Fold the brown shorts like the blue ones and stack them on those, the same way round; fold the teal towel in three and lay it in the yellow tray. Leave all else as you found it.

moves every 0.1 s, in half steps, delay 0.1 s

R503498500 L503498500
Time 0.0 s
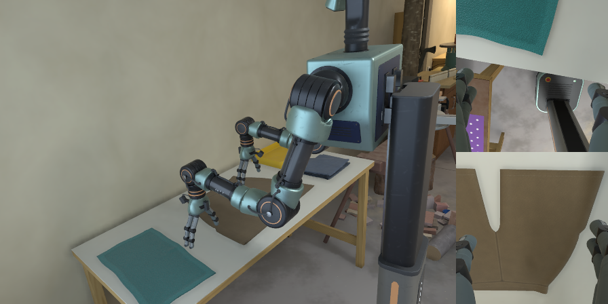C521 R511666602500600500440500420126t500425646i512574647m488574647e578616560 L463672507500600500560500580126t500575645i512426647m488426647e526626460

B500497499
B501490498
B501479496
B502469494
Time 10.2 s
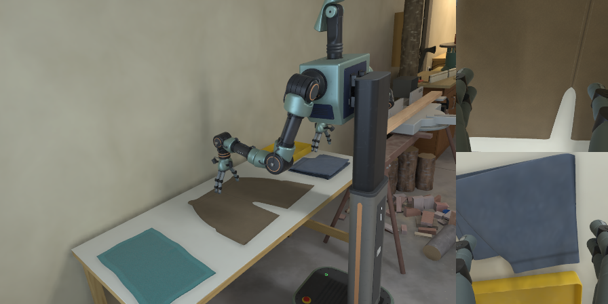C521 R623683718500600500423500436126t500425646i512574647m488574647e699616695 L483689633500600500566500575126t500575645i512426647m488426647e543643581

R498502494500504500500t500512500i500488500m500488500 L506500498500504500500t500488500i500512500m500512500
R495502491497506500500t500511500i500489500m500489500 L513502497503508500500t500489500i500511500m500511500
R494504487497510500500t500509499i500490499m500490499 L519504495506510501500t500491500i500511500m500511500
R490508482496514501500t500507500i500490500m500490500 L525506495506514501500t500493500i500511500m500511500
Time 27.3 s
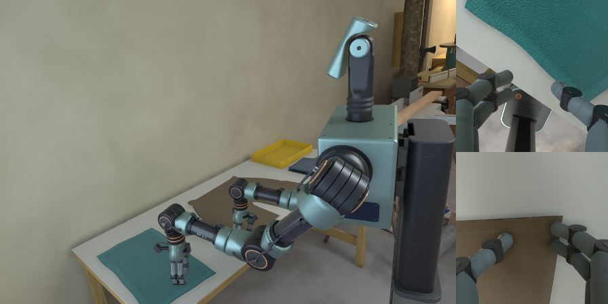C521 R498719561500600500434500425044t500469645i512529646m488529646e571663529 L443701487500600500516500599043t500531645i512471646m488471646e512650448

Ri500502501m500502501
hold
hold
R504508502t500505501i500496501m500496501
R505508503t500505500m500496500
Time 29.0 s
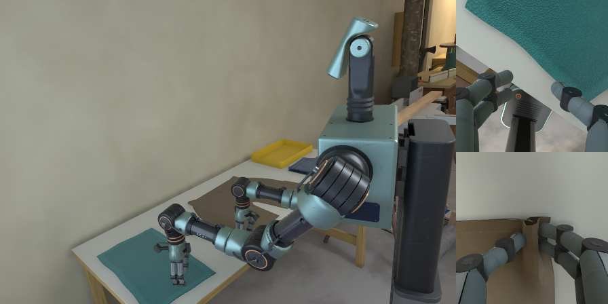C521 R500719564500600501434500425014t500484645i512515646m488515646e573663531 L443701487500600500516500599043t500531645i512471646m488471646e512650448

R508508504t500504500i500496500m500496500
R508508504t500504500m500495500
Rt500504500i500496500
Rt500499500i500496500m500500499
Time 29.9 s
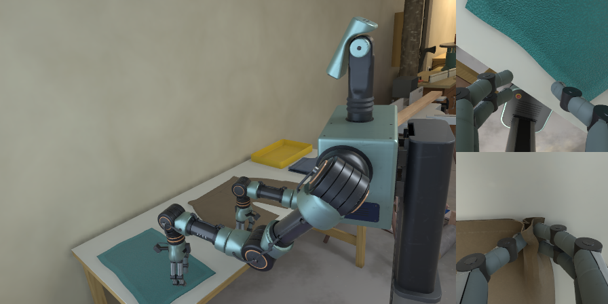C521 R501719564499600500434500425008t500486645i512510646m488513646e574664532 L443701487500600500516500599043t500531645i512471646m488471646e512650448

Rt500531482i500477488m500476489
Rt500527483i500479489m500480490
Rt500525484
Rt500525484
hold
R505504496
R505500496
R503494497
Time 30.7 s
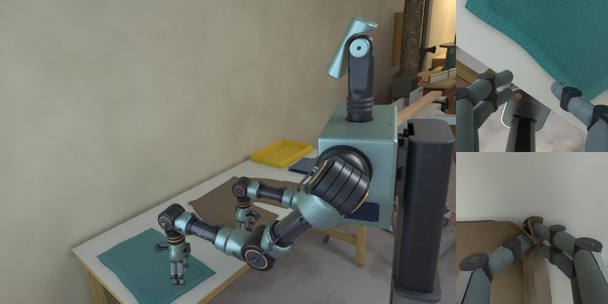C521 R501719565500600500434500425000t500492643i512508644m488507644e574664532 L443701487500600500516500599043t500531645i512471646m488471646e512650448

R503486497
R504476499
R506470501
R505466503
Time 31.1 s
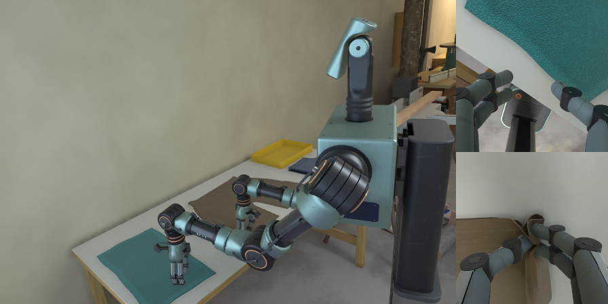C521 R502716565500600500434500425000t500493643i512507644m488507644e574664532 L443701488500600500516500599043t500531645i512471646m488471646e512650448

R507464505
R510464510497498503500
R514466514494496505500
R519468520489496506500
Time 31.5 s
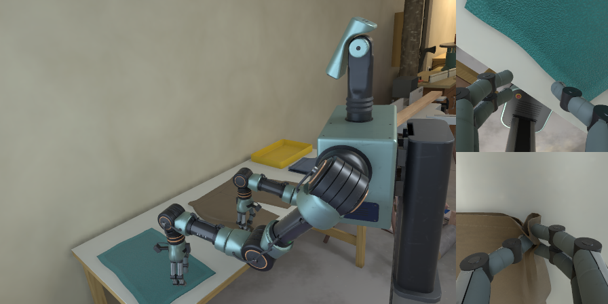C521 R503709567499600499435498424000t500493643i512507644m488507644e575664534 L443701487500600500516500599043t500531645i512471646m488471646e513650448

R522468523489496506500
R524470529491496508500
R528472534491494508500
R529476535491494508500
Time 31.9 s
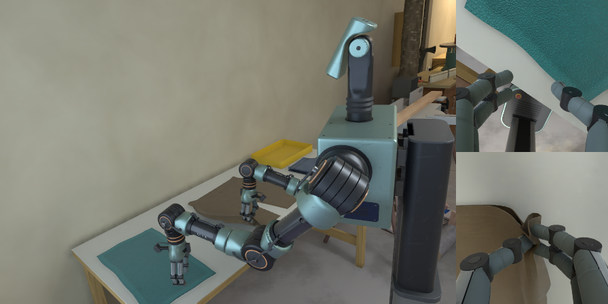C521 R507703572493599492438489422000t500493643i512507644m488507644e580664543 L443701488500600500516500599043t500531645i512471646m488471646e513650448

R531478537491494508500
R532482539489496506500
R531486537489496506500
R531490534489496509500
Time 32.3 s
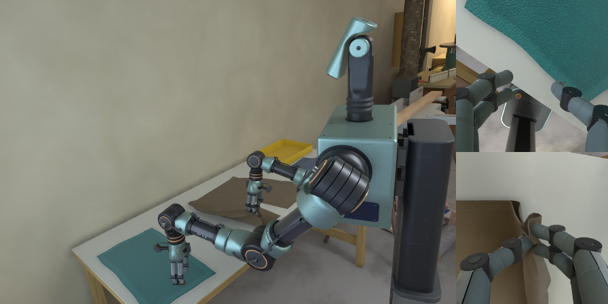C521 R514699581489598484442481421000t500493642i512507644m488507644e589661556 L443701488500600500516500599043t500531645i512471646m488471646e512650448

R528494534489494509500m500482491
R528496534488494507500
R528498534488496507500
R527500532488496507500i500479489
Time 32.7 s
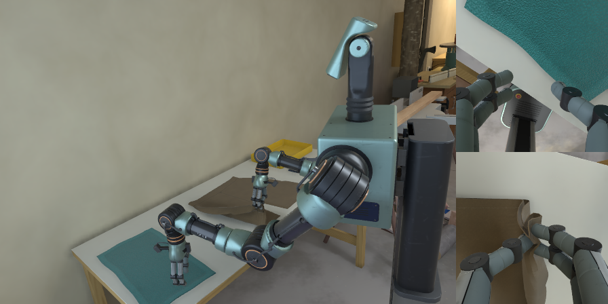C521 R519698588484596475446471421000t500493642i512507644m488507644e598656566 L443701488500600500516500599043t500531645i512471646m488471646e512650448

R526500535489496509500
R525500536489496509500
R525500536488496507500
R526502535488496507500
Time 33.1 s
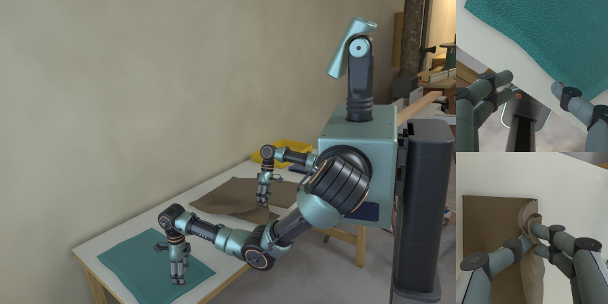C521 R525698596479592466451461423000t500493642i512507644m488507644e605651574 L443701488500600500516500599043t500531645i512471646m488471646e512650448

R525502536489496509500m500482491
R525504536488496507500
R525504536489496506500
R524506532492498506500
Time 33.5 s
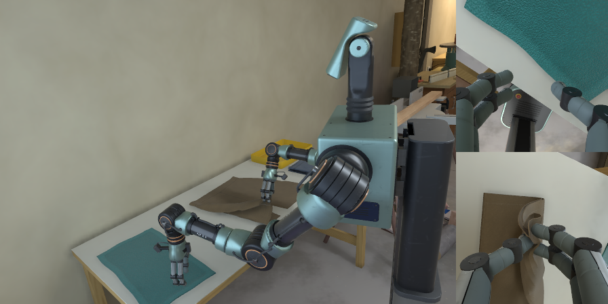C521 R530700604475587457455451425000t500493642i512507645m488507644e607646579 L443701488500600500516500599043t500531645i512471646m488471646e512650448

R521506529492498506500
R516506523491498505500
R514504517493498504500
R510502512497498503500
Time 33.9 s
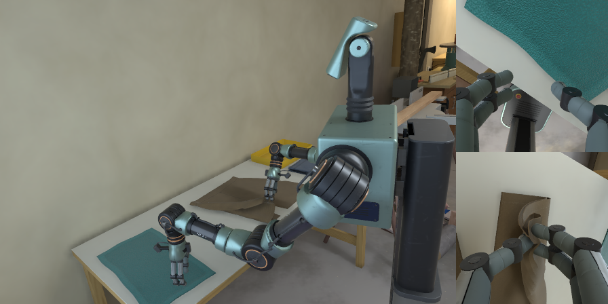C521 R533701610473583451459444428000t500493642i512507645m488506644e605643582 L443701488500600500516500599043t500531645i512471646m488471646e512650448

R509502508
hold
R502496499500500500500
R502496499
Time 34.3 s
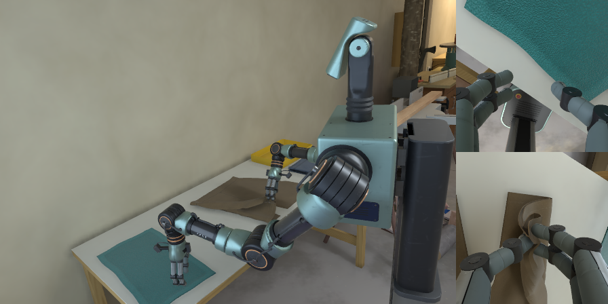C521 R535702612472582450460443428000t500493642i512507645m488506644e604642582 L443701488500600500516500599043t500531645i512471646m488471646e512650448

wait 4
R502496496
hold
hold
hold
R501496494
R499496493500498500500 B501500499
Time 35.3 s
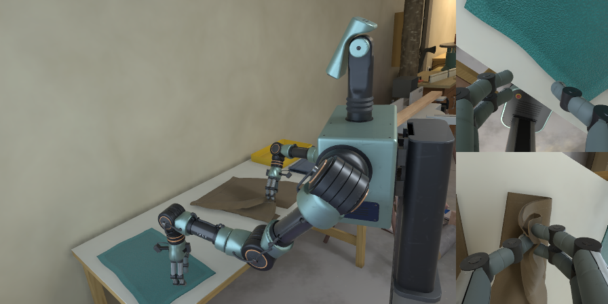C521 R535702612472582450460443429000t500493642i512507645m488506644e604642582 L443701488500600500516500599043t500531645i512471646m488471646e512650448

R501498492 B502499498
R501498492 B503499497
R500498490 B504498497
R500496490500498500500 B505498497
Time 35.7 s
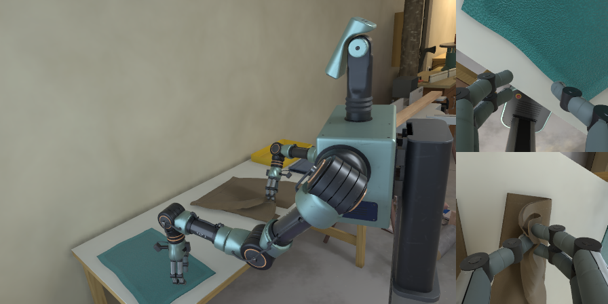C521 R535702612472582450460443429000t500493642i512507645m488506644e604643583 L443701489500600500516500599043t500531645i512471646m488471646e512650449

R500496487 B505498496
R499498483500498500500 B506498495
R499498480500498500500 B507498494
R499498480 B507498493
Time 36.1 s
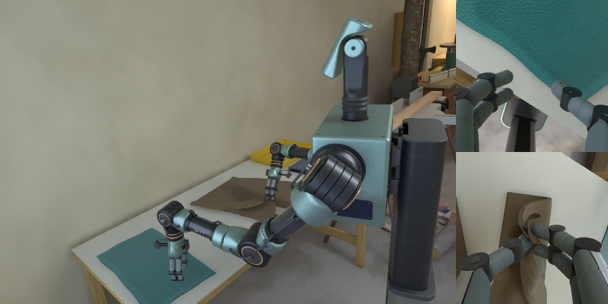C521 R535702612473582450460443428000t500493642i512507645m488506644e605643584 L441701493500600500518500598043t500531645i512471646m488471646e510650451

R499498480500496503500 B508497493
R499496477 B509496493
R499496477500496500500 B510496492
R498498478 B510497491
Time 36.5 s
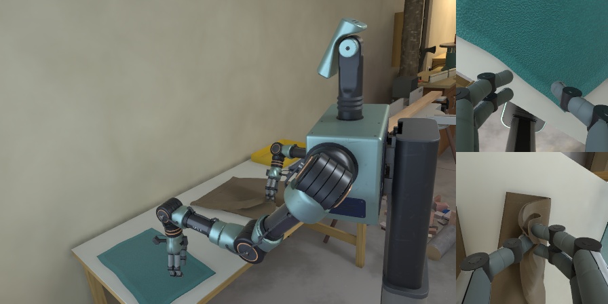C521 R534702612472582450460442428000t500493642i512507645m488506644e607644585 L439701499500600500520500598043t500531645i512471646m488471646e507650456

R498498473500496500500 B511496490
R499496470500496500500 B511496490
R499496470500496500500 B512496490
R497498471500496500500 B512496490
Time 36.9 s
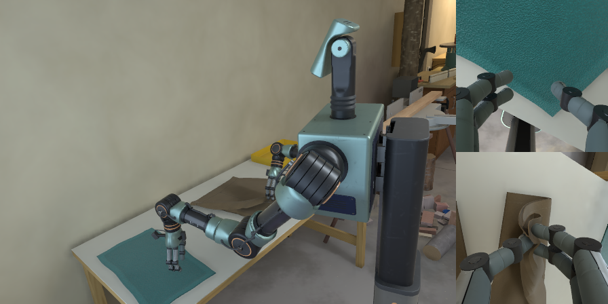C521 R535702612472582450460443429000t500493642i512507645m488506644e609646586 L437701507500600500523500597043t500531645i512471646m488471646e504650462

R496498470500494500500 B513495489
R496496467500494500500 B514494488
R498498466500494500500 B514495488
R496498467 B514495488
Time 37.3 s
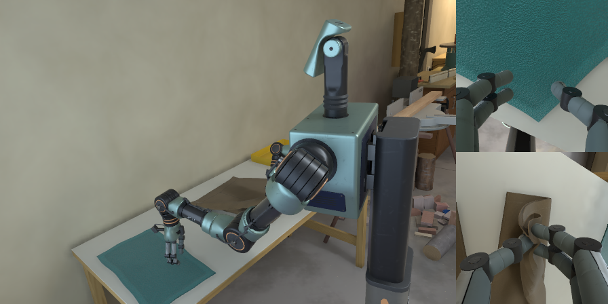C521 R534702612473582450460443428000t500493642i512507645m488506644e610647588 L434701517500600500526500597043t500531645i512471646m488471646e500650469

R496496464498496501500 B515495487
R498496463500494500500 B515494486
R496498464500494500500 B515494486
R496498464500494500500 B516494487
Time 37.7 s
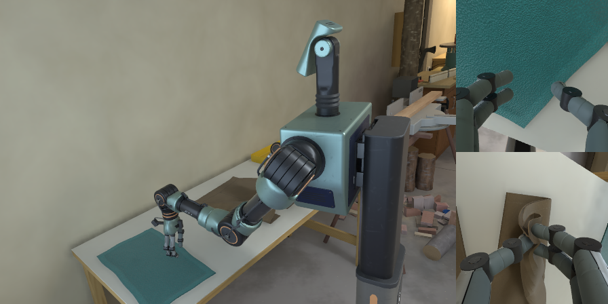C521 R534702612472582450460443428000t500493642i512507645m488506644e612649589 L432701528500600500530500596043t500531645i512471646m488471646e495650477

R498498463500494500500 B516494487
R495498463500494500500 B516494486
R497498461500494500500 B516494486
R498498460500494500500 B516494486
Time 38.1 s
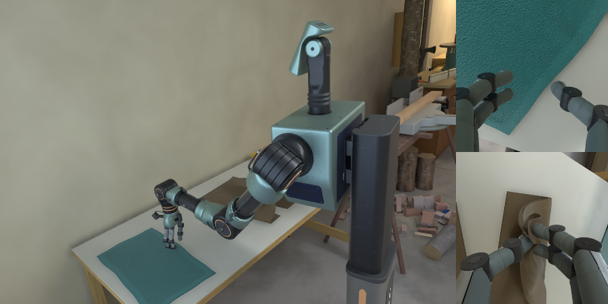C521 R534702612472582450460443428000t500493642i512507645m488506644e613652591 L430701540500600500533500594043t500531645i512471646m488471646e491650487

R497496461500494500500 B517494486
R495496463498494501500 B516494486
R497498461498494501500 B517494485
R497498461500494500500 B516494485
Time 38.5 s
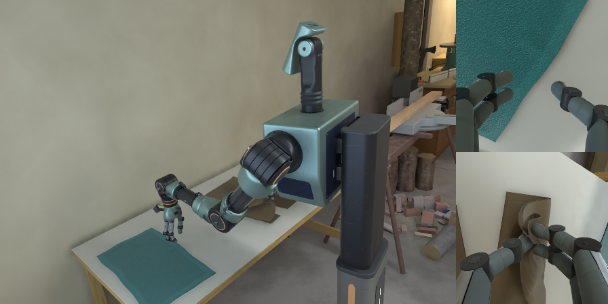C521 R534702612472582449461442428000t500493642i512507645m488506644e613654592 L428701552500600500537500593043t500531645i512471646m488471646e487650496

R497498461 B517494485
R497498461500494500500 B517493486
R497498461500494500500 B516494486
R495498463500494500500 B516494486
